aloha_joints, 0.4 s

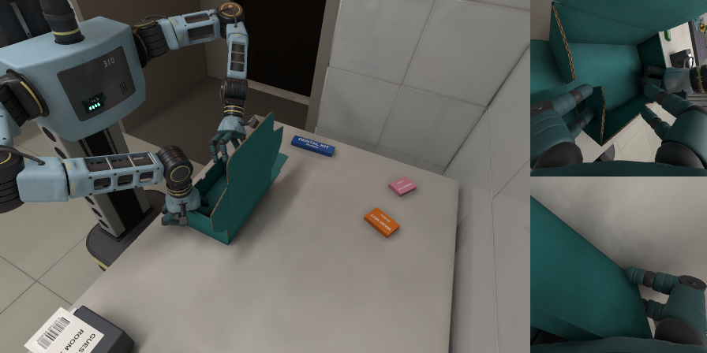R joints 97 32 -112 99 -86 71 20, 459 -102 -4, -1 1 -100, -70 -71 0, 14, tips 18 -16 107, 19 14 107, -19 11 107, -19 -9 105. L joints 105 61 -120 121 -84 22 -45, 474 83 79, 35 -68 -64, -25 -73 64, 64, tips 19 40 123, 19 -40 124, -19 -42 123, -19 40 123. Torso joints 583. Base. Camera 865 -425 684, -33 61 -72, 86 50 4
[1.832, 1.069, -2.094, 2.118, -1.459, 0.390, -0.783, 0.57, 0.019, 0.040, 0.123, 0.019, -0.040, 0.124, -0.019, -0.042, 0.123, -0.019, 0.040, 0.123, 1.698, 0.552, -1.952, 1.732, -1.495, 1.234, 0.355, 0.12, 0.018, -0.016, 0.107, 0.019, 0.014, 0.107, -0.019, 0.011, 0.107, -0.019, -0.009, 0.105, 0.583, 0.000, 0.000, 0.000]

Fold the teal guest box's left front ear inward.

[1.830, 1.040, -2.092, 2.101, -1.451, 0.383, -0.766, 0.57, 0.019, 0.039, 0.123, 0.019, -0.040, 0.124, -0.019, -0.039, 0.123, -0.019, 0.039, 0.123, 1.687, 0.546, -1.954, 1.716, -1.485, 1.237, 0.339, 0.00, 0.018, -0.011, 0.104, 0.019, 0.006, 0.103, -0.019, 0.004, 0.102, -0.019, -0.003, 0.101, 0.582, 0.000, 0.000, 0.000]
